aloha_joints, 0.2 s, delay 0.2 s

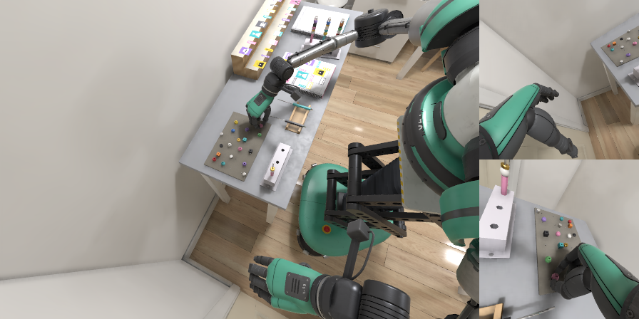R joints 40 47 -50 102 63 -55 -4, 492 -123 822, -6 7 -100, 71 71 1, 4, tips 15 32 125, 16 58 125, 6 44 71, -10 40 63, -21 39 57. L joints -4 42 35 143 54 -102 16, 355 347 1016, 0 0 -100, -100 0 0, 96, tips 15 12 123, 21 -106 124, 4 -106 125, -13 -107 122, -28 -104 102. Torso joints 268. Base. Camera 405 320 1537, 17 -36 -92, -97 -22 -10
[-0.074, 0.727, 0.617, 2.493, 0.944, -1.777, 0.278, 1.00, 0.015, 0.012, 0.123, 0.021, -0.106, 0.124, 0.004, -0.106, 0.125, -0.013, -0.107, 0.122, -0.028, -0.104, 0.102, 0.706, 0.820, -0.865, 1.779, 1.106, -0.956, -0.077, 0.04, 0.015, 0.032, 0.125, 0.016, 0.058, 0.125, 0.006, 0.044, 0.071, -0.010, 0.040, 0.063, -0.021, 0.039, 0.057, 0.268, 0.000, 0.000, 0.000]

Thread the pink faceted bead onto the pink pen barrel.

[-0.074, 0.728, 0.617, 2.492, 0.945, -1.776, 0.278, 1.00, 0.015, 0.012, 0.123, 0.021, -0.106, 0.124, 0.004, -0.106, 0.125, -0.013, -0.107, 0.122, -0.028, -0.104, 0.102, 0.751, 0.807, -0.849, 1.909, 1.022, -1.062, 0.121, 0.00, 0.015, 0.040, 0.123, 0.016, 0.052, 0.124, 0.006, 0.044, 0.068, -0.010, 0.040, 0.059, -0.021, 0.039, 0.055, 0.268, 0.000, 0.000, 0.000]
